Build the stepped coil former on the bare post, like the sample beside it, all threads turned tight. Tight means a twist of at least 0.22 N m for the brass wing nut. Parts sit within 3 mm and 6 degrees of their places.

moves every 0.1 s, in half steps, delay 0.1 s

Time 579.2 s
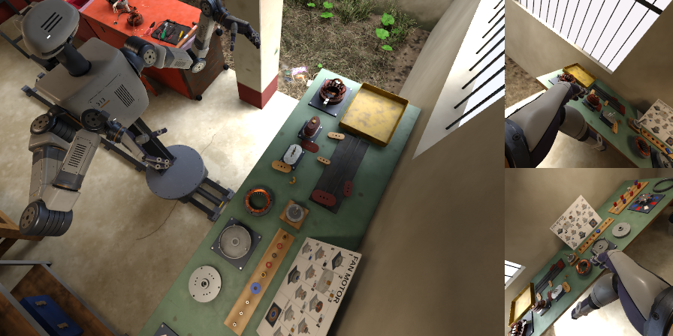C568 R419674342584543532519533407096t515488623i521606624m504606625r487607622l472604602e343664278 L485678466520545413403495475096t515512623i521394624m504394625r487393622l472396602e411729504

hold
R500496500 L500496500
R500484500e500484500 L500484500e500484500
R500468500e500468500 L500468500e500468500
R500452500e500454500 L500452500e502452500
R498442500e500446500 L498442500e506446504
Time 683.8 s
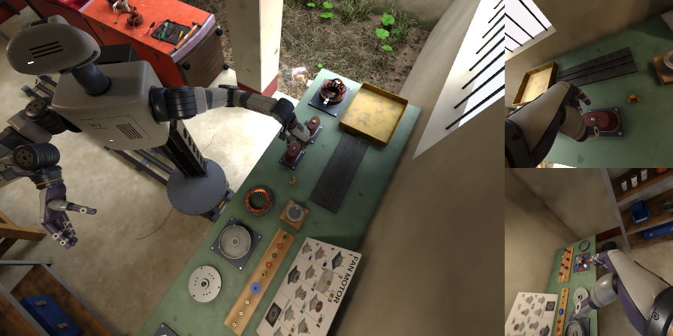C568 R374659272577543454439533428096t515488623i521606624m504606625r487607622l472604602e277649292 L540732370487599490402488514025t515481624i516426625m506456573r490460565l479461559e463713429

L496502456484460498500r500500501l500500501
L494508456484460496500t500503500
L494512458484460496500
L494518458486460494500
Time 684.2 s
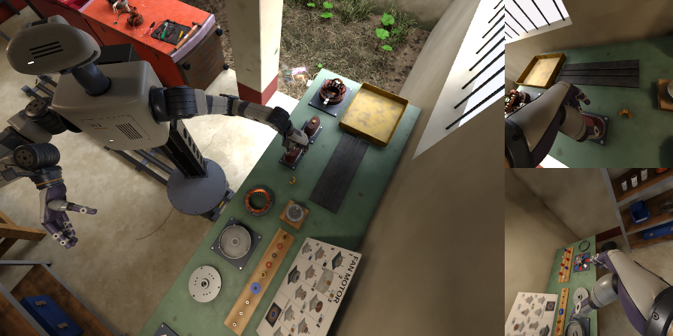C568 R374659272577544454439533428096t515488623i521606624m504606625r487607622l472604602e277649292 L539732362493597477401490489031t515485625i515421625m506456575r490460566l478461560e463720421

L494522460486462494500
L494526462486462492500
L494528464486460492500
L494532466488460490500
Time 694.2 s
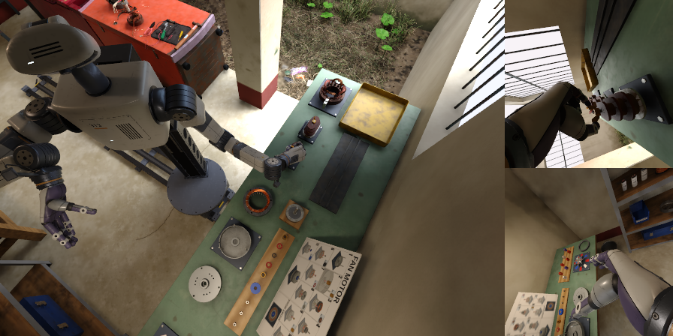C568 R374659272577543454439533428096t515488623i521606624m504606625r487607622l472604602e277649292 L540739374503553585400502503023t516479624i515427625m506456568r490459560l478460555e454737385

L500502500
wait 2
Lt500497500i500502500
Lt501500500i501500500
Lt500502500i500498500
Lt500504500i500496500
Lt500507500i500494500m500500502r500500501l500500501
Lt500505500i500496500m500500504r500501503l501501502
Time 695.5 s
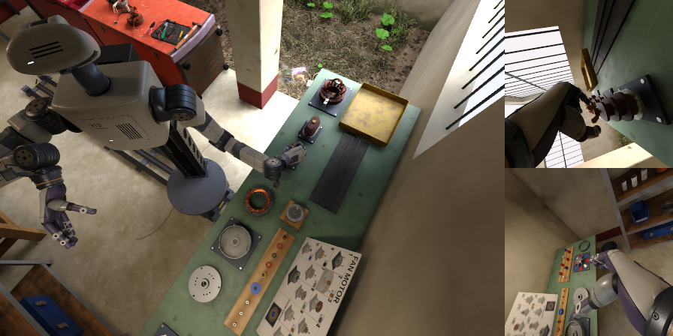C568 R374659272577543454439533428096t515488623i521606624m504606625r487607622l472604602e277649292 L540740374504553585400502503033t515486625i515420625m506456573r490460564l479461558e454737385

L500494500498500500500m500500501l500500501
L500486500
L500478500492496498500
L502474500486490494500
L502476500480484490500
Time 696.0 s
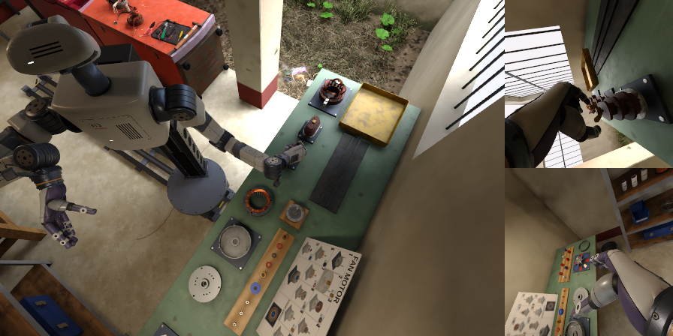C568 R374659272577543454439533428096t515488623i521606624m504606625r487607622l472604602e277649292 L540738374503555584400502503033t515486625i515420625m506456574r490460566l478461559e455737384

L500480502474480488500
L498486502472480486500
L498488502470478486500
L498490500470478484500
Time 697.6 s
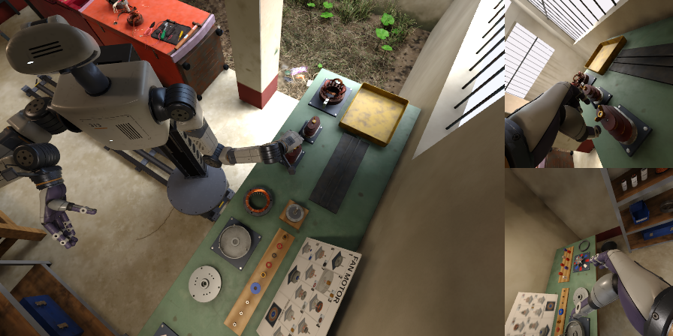C568 R374659272577544454439533428096t515488623i521606624m504606625r487607622l472604602e277649292 L537732372511595531424528441033t515486625i515420625m506456574r490460566l478461559e447739365

L494506500482480474500
L494506502486482476500
L496508500490488484500
L498506500494494490500
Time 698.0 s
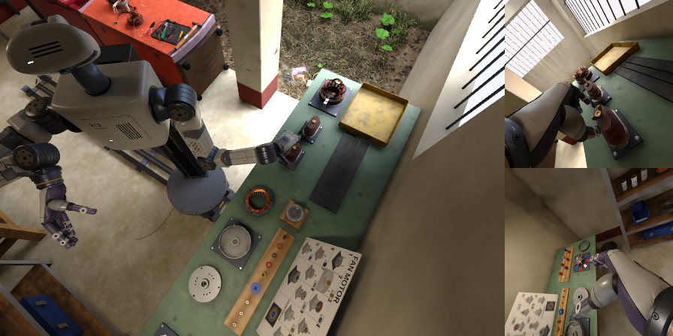C568 R374659272577543454439533428096t515488623i521606624m504606625r487607622l472604602e277649292 L536733372524595521438532428033t515486625i515420625m506456574r490460566l478461559e440739362

hold
L500500500
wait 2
Lt505498500i500496500m500500501
Lt530482498i501481498m499501515r500501505l501500502
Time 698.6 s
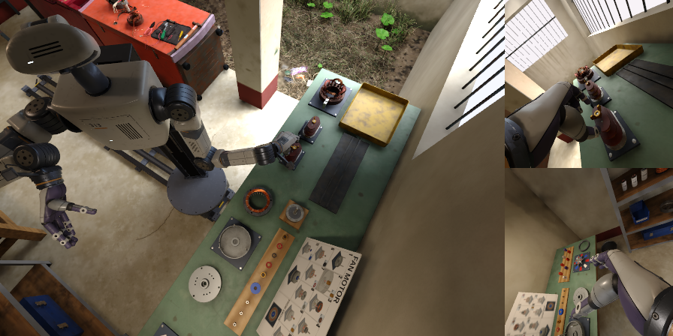C568 R374659272577543454439533428096t515488623i521606624m504606625r487607622l472604602e277649292 L536734372528594520442533426033t515486625i515420625m506456574r490460566l478461559e438739362

Lt550459485i505461490m497472546r499491535l500501514
Lt549439468i508450479m497419545r494449554l493478540
Lt520432455i508461480m499397516r493405533l482437538
Lt489444461i508474481m501420487r494404498l481418510
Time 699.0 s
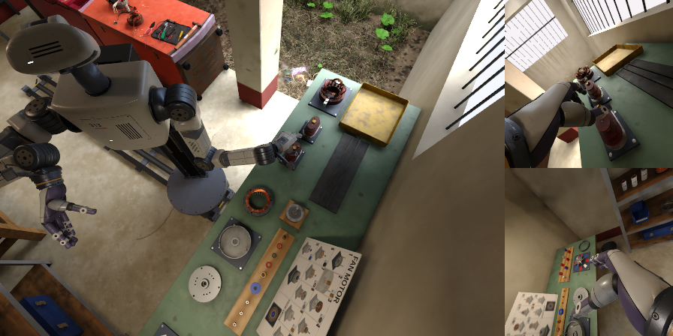C568 R374659272577543454439533428096t515488623i521606624m504606625r487607622l472604602e277649292 L536734371528594520441533426029t564451613i519384617m504431620r489452601l479461576e438739362

Lt486469477i505487489m501466481r497441477l484438489
Lt495490490i501497498m500493494
Lt500507504i494522518m499520511r500503501l498497497
Lt494522513i490555530m499567515r502548519l502521513
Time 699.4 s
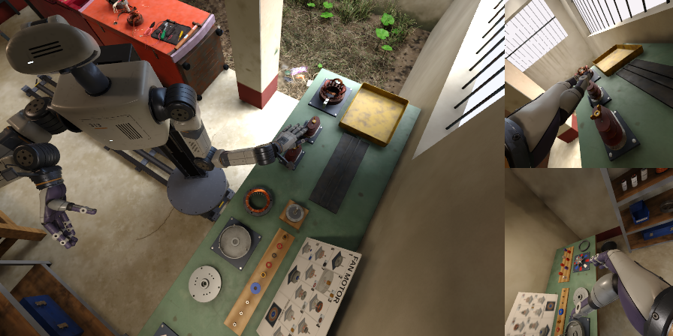C568 R374659272577543454439533428096t515488623i521606624m504606625r487607622l472604602e277649292 L536734372528594520441533426028t560398575i526357598m504353608r483358602l458380589e438739362

Lt481536514i492580523m501596483r506589499l513562510
Lt469544503i497570508m503579458r507591462l518575483
Lt471537494i500541499m502538456r505553445l515557461
Lt479524493l509521463
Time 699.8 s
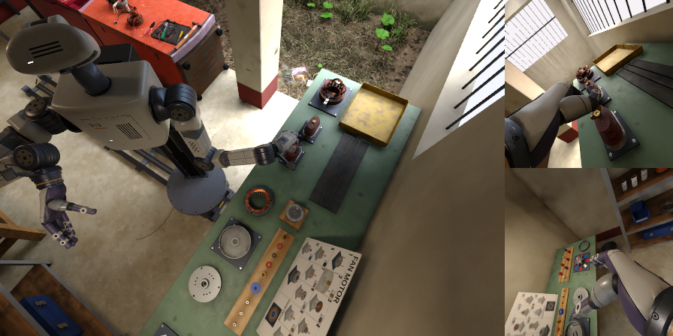C568 R374659272577543454439533428096t515488623i521606624m504606625r487607622l472604602e277649292 L536734371528594520441533426000t543431588i516434628m505448600r488445605l468439600e438739362

Lt491510497i500504499m500502493l504504483
Lt497502498i500504499m500501495r500500496l501501494
L500504500500498500500t499501499i500504499l501500496
L500512500t499501499
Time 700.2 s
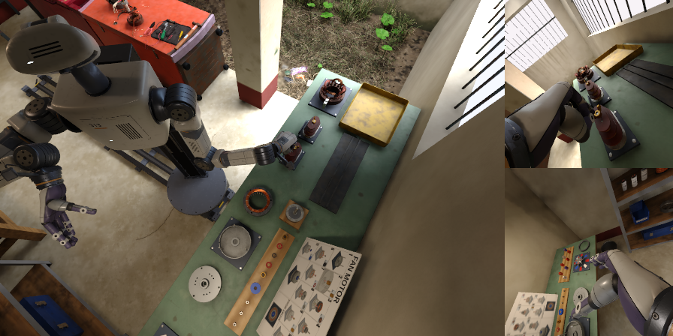C568 R374659272577543454439533428096t515488623i521606624m504606625r487607622l472604602e277649292 L536734371528594520441533426000t523454582i517449625m506457577r490460567l477462563e438739362

L500520500t499501499e494502514
L500526500t499501499e494504526
L498526502e494504530
L498524502e496504528
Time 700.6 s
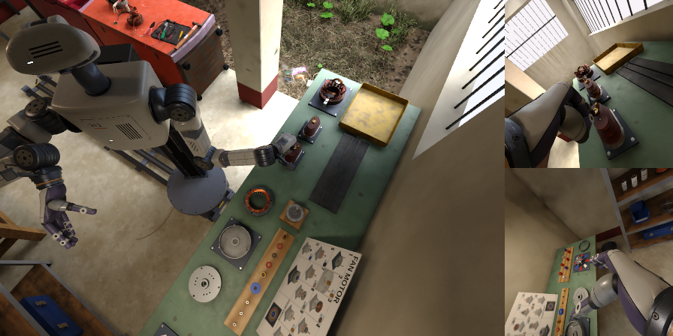C568 R374659272577543454439533428096t515488623i521606624m504606625r487607622l472604602e277649292 L536737371528594520442533425000t522456581i517452625m506457575r490459566l478461560e437740365

L496518508t499500500e498502536
L490510518e498502552
L488502530e498500556
L496500538e500500546
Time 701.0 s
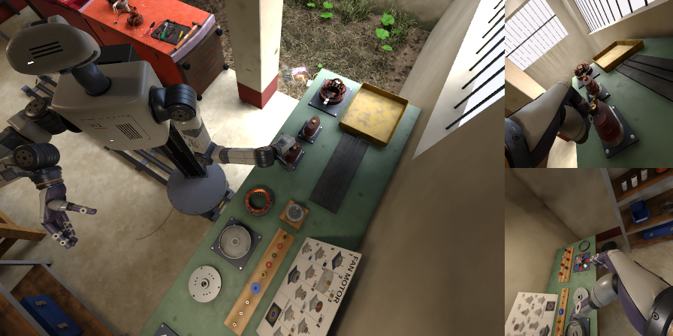C568 R374659271577543454439533428096t515488623i521606624m504606625r487607622l472604602e277649292 L535740373527594520442533425000t521456580i517452625m506457575r490459566l478461560e437740371

L508500538
L522500532i500497501
L532500520
L540500508i499495502
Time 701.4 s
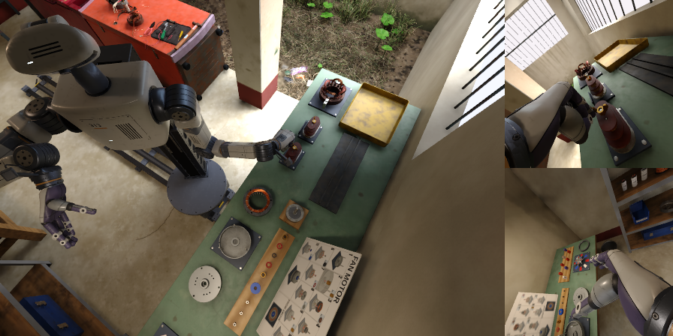C568 R374659272577543454439533428096t515488623i521606624m504606625r487607622l472604602e277649292 L536740379527594520442533425000t521456580i518456623m506457575r490459566l478461560e438740377

L538500492i499494502
L532500478
L520500468
L508500462
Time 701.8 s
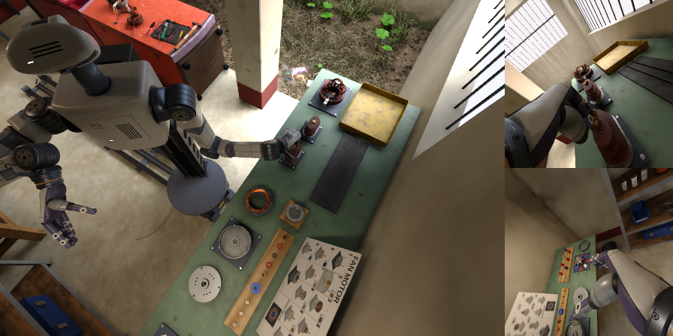C568 R374659272577543454439533428096t515488623i521606624m504606625r487607622l472604602e277649292 L543740379527594520442533425000t521456580i517451625m506457575r490459566l478461560e444739376

L494500462
L480502468
L470502476i500501500e478502498
L462502490i500502499
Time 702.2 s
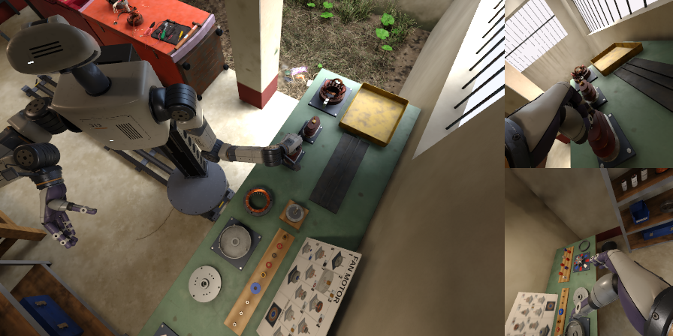C568 R374659272577543454439533428096t515488623i521606624m504606625r487607622l472604602e277649292 L542741372528594520442533425000t521456580i517448626m506457575r490459566l478461560e443740372

L462500504i500504499
L462500520
L474498532i500504499
L486500542
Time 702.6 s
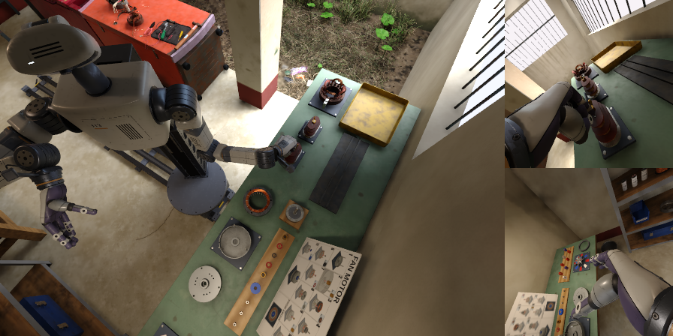C568 R374659271577544454439533428096t515488623i521606624m504606625r487607622l472604602e277649292 L535741372528594520442533426000t521456580i517453624m506457575r490459566l478461560e437740374

L504500540
L518500536i499498501
L528500526
L536500516
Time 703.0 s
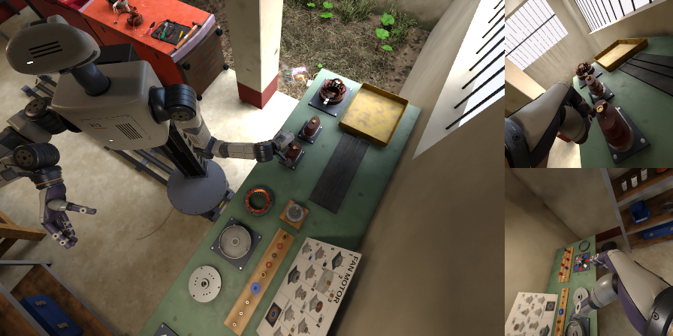C568 R374659272577543454439533428096t515488623i521606624m504606625r487607622l472604602e277649292 L535741378527594520442533425000t521456580i518456623m506457575r490459566l478461560e437740377

L538500498i499497501
L536500484i499496501e536498490
L526502472i499496501e530498486
L516502464i499496501e520498482
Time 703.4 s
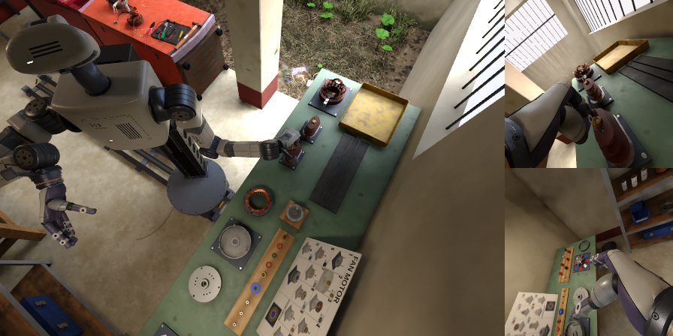C568 R374659272577543454439533428096t515488623i521606624m504606625r487607622l472604602e277649292 L542741380527594520442533425000t521456580i517454624m506457575r490459566l478461560e443739377

L500502460i499496501e506500478
L486500462500500500500i499495501
L472502470
L464502482
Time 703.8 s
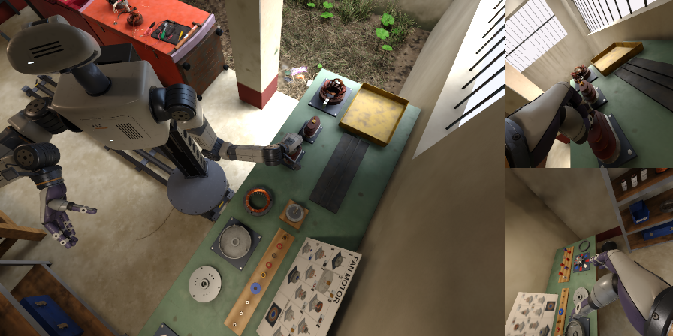C568 R374659272577543454439533428096t515488623i521606624m504606625r487607622l472604602e277649292 L542741373528594520442533425000t521456581i517450625m506457575r490459566l478461560e444740373

L462500498i499500500
L462500514
L470500526
L480500536i500501500
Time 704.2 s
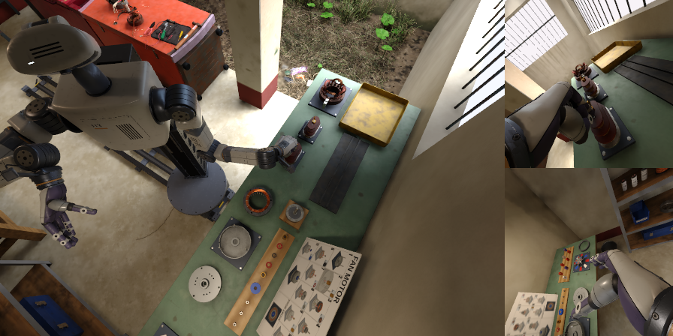C568 R374659271577544454439533428096t515488623i521606624m504606625r487607622l472604602e277649292 L537741371528594520442533425000t521456580i517450625m506457575r490459566l478461560e439740373

L496500540
L510500540
L524502532e518498522
L534500520i499497501
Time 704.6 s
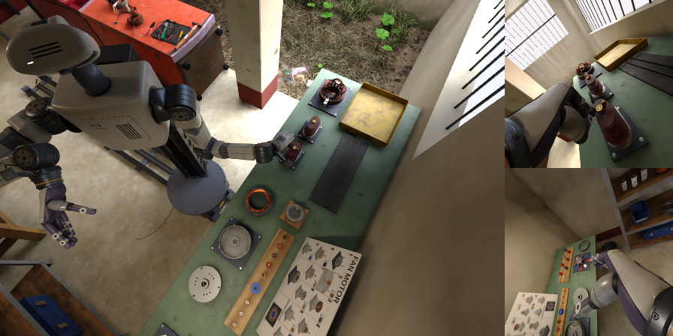C568 R374659272577543454439533428096t515488623i521606624m504606625r487607622l472604602e277649292 L535741379527594520442533425000t521456580i518455624m506457575r490459566l478461560e438740378

L538500506
L536500490i499496501
L528500484
L516500488
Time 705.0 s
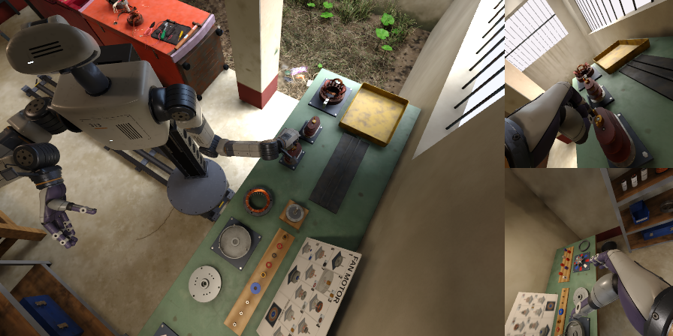C568 R374659272577543454439533428096t515488623i521606624m504606625r487607622l472604602e277649292 L541741380527594520442533425000t521456580i517453624m506457575r490459566l478461560e442740378

L506500496
Li500499500
hold
L500500496i500501500
L502502484i500502500
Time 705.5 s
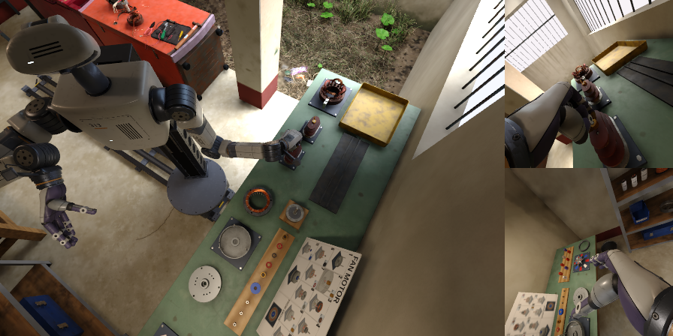C568 R374659272577543454439533428096t515488623i521606624m504606625r487607622l472604602e277649292 L543741379527594520442533425000t521456580i517449625m506457575r490459566l478461560e444739377

L504502472
L498502464i500502499
L486502464i501504499
L472502472i501505498
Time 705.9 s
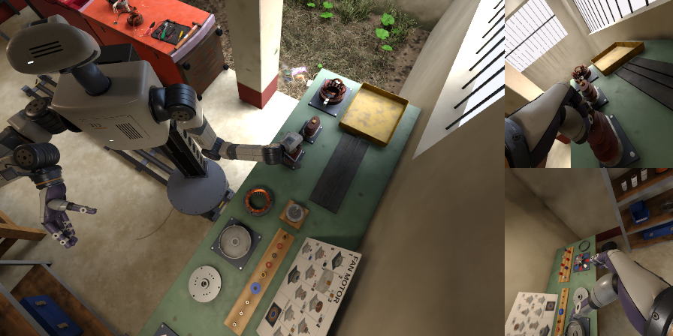C568 R374659272577543454439533428096t515488623i521606624m504606625r487607622l472604602e277649292 L543741374528594520442533425000t521456580i517449625m506457575r490459566l478461560e445739373

L464500484
L462500500i501505498e470502512
L464500514
L472500528i499500500
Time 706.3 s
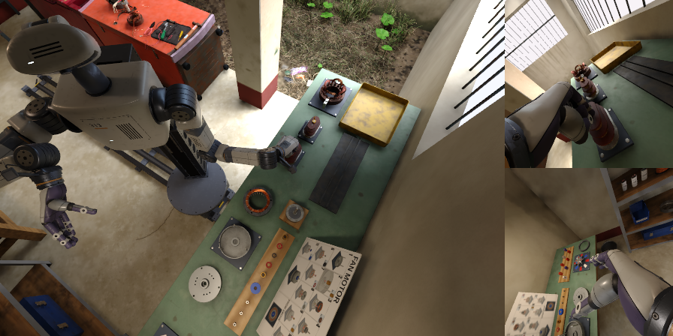C568 R374659272577544454439533428096t515488623i521606624m504606625r487607622l472604602e277649292 L538741371528594520442533425000t521456580i517452624m506457575r490459566l478461560e441740373

L482500536i499500500
L498500540i499500500
L512500538
L526500528
